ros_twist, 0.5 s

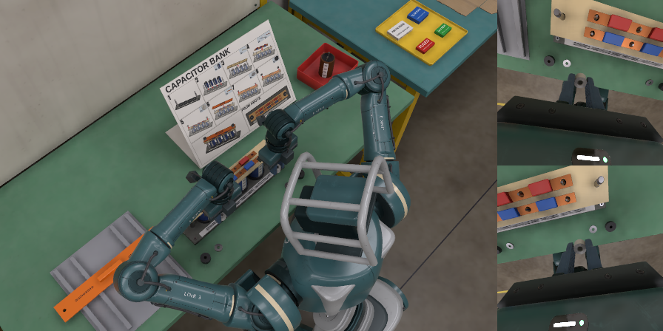R 315 -99 137, -1 0 -100, 3 -100 0, 21. L 312 117 135, 0 1 -100, 1 -100 -1, 21. Base. Camera -193 475 1394, 39 -35 -85, -69 -72 -1

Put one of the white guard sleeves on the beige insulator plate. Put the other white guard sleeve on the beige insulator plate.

right_twist: {linear: {x: 0.155, y: -0.080, z: 0.047}, angular: {x: 0.00, y: 0.00, z: 0.00}}
right_gripper: {position: 0.000}
left_twist: {linear: {x: 0.153, y: 0.088, z: 0.047}, angular: {x: 0.01, y: 0.01, z: 0.02}}
left_gripper: {position: 0.000}
cmd_vel: {linear: {x: 0.000, y: 0.000}, angular: {z: 0.000}}
